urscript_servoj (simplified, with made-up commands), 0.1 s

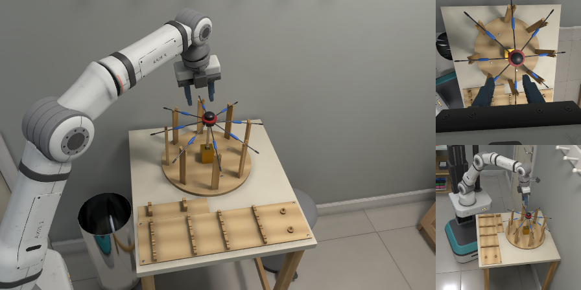R joints -22 27 58 0 86 128, 633 231 282, 16 7 -99, 95 -28 13, 50. Torso joints 285. Camera 235 -482 880, 40 61 -69, 87 -50 6
servoj([-0.3814, 0.4701, 1.0051, 0.0055, 1.4936, 2.2300])
rq_move(140)
set_torso([0.285])

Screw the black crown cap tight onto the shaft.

servoj([-0.3839, 0.3816, 1.1166, -0.0024, 1.4115, 2.2318])
